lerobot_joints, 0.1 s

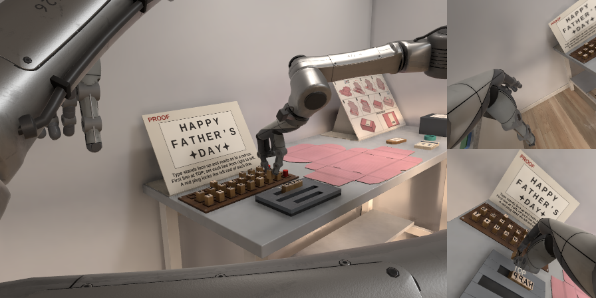R joints 93 59 -85 91 -111 64 -115, 707 -180 78, 1 0 -100, 100 -9 1, 2, tips 16 37 134, 19 63 135, 7 48 70, -11 45 62. L joints 61 71 -17 122 76 -106 54, 584 336 280, 0 0 -100, -100 0 0, 104, tips 9 10 133, 25 -112 135, 6 -113 135, -11 -113 131. Torso joints 554. Base. Camera 142 495 364, 72 -65 -25, -68 -73 -5
{"right_j1.pos": 92.7, "right_j2.pos": 58.9, "right_j3.pos": -85.0, "right_j4.pos": 90.9, "right_j5.pos": -110.5, "right_j6.pos": 64.0, "right_j7.pos": -115.5, "right_grip.pos": 2, "right_thumb_x.pos": 16.3, "right_thumb_y.pos": 36.7, "right_thumb_z.pos": 133.7, "right_index_x.pos": 18.6, "right_index_y.pos": 62.9, "right_index_z.pos": 134.9, "right_middle_x.pos": 6.8, "right_middle_y.pos": 47.5, "right_middle_z.pos": 69.5, "right_ring_x.pos": -10.8, "right_ring_y.pos": 44.5, "right_ring_z.pos": 61.6, "left_j1.pos": 60.9, "left_j2.pos": 70.8, "left_j3.pos": -16.7, "left_j4.pos": 122.0, "left_j5.pos": 76.1, "left_j6.pos": -105.9, "left_j7.pos": 53.6, "left_grip.pos": 100, "left_thumb_x.pos": 8.8, "left_thumb_y.pos": 9.9, "left_thumb_z.pos": 133.1, "left_index_x.pos": 24.9, "left_index_y.pos": -112.5, "left_index_z.pos": 134.8, "left_middle_x.pos": 6.5, "left_middle_y.pos": -112.6, "left_middle_z.pos": 135.3, "left_ring_x.pos": -11.4, "left_ring_y.pos": -113.3, "left_ring_z.pos": 131.3, "t1.pos": 554.4, "forward.pos": 0.0, "left.pos": 0.0, "turn_left.pos": 0.0}

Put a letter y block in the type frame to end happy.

{"right_j1.pos": 92.6, "right_j2.pos": 60.3, "right_j3.pos": -86.5, "right_j4.pos": 96.1, "right_j5.pos": -111.9, "right_j6.pos": 64.6, "right_j7.pos": -111.1, "right_grip.pos": 0, "right_thumb_x.pos": 19.3, "right_thumb_y.pos": 56.7, "right_thumb_z.pos": 126.7, "right_index_x.pos": 20.6, "right_index_y.pos": 43.9, "right_index_z.pos": 127.9, "right_middle_x.pos": 6.8, "right_middle_y.pos": 48.0, "right_middle_z.pos": 68.4, "right_ring_x.pos": -10.8, "right_ring_y.pos": 45.0, "right_ring_z.pos": 61.0, "left_j1.pos": 60.6, "left_j2.pos": 70.8, "left_j3.pos": -16.7, "left_j4.pos": 122.2, "left_j5.pos": 75.8, "left_j6.pos": -105.7, "left_j7.pos": 53.6, "left_grip.pos": 100, "left_thumb_x.pos": 8.8, "left_thumb_y.pos": 9.9, "left_thumb_z.pos": 133.1, "left_index_x.pos": 24.9, "left_index_y.pos": -112.5, "left_index_z.pos": 134.8, "left_middle_x.pos": 6.5, "left_middle_y.pos": -112.6, "left_middle_z.pos": 135.3, "left_ring_x.pos": -11.4, "left_ring_y.pos": -113.3, "left_ring_z.pos": 131.3, "t1.pos": 556.5, "forward.pos": 0.0, "left.pos": 0.0, "turn_left.pos": 0.0}
